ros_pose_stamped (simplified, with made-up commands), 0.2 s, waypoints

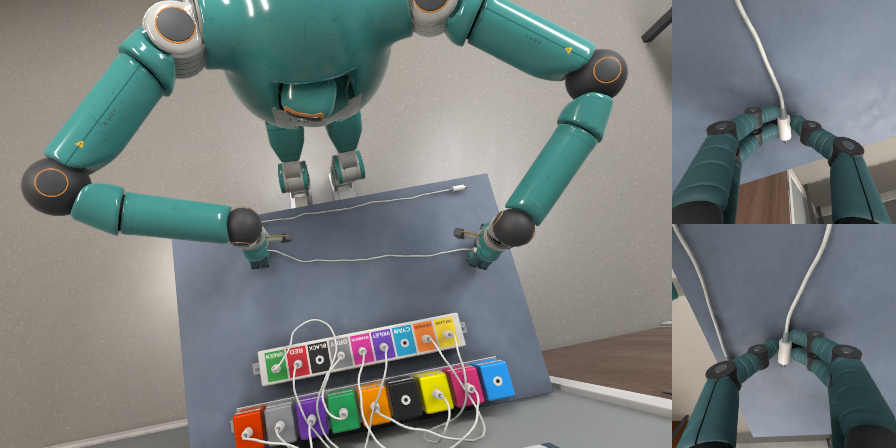R 389 -190 17, -3 -2 -100, 100 -8 -2, 12, tips 0 -14 146, 12 14 147, -12 15 147. L 487 322 17, -1 4 -100, -90 44 3, 11, tips 0 16 146, 12 -13 146, -12 -13 147. Base. Camera 618 -48 992, -26 5 -97, 18 98 0
right_pose: {position: {x: 0.3890, y: -0.1903, z: 0.0173}, orientation: {x: -0.733, y: -0.680, z: 0.018, w: 0.000}}
right_gripper: {position: 0.0117}
right_thumb: {thumb_x: 0.0000, thumb_y: -0.0143, thumb_z: 0.1458}
right_index: {index_x: 0.0115, index_y: 0.0138, index_z: 0.1467}
right_middle: {middle_x: -0.0115, middle_y: 0.0152, middle_z: 0.1466}
left_pose: {position: {x: 0.4871, y: 0.3217, z: 0.0169}, orientation: {x: -0.528, y: 0.849, z: 0.021, w: 0.005}}
left_gripper: {position: 0.0114}
left_thumb: {thumb_x: 0.0000, thumb_y: 0.0155, thumb_z: 0.1456}
left_index: {index_x: 0.0115, index_y: -0.0127, index_z: 0.1461}
left_middle: {middle_x: -0.0115, middle_y: -0.0134, middle_z: 0.1466}
base: {forward: 0.0000, left: 0.0000, turn_left: 0.000}

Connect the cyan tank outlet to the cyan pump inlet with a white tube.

right_pose: {position: {x: 0.3871, y: -0.1906, z: 0.0148}, orientation: {x: -0.733, y: -0.680, z: 0.022, w: 0.001}}
right_gripper: {position: 0.0098}
right_thumb: {thumb_x: 0.0000, thumb_y: -0.0148, thumb_z: 0.1454}
right_index: {index_x: 0.0115, index_y: 0.0094, index_z: 0.1464}
right_middle: {middle_x: -0.0115, middle_y: 0.0157, middle_z: 0.1464}
left_pose: {position: {x: 0.4859, y: 0.3222, z: 0.0149}, orientation: {x: -0.528, y: 0.849, z: 0.023, w: 0.003}}
left_gripper: {position: 0.0102}
left_thumb: {thumb_x: 0.0000, thumb_y: 0.0160, thumb_z: 0.1453}
left_index: {index_x: 0.0115, index_y: -0.0093, index_z: 0.1470}
left_middle: {middle_x: -0.0115, middle_y: -0.0143, middle_z: 0.1468}
base: {forward: 0.0001, left: 0.0000, turn_left: 0.000}
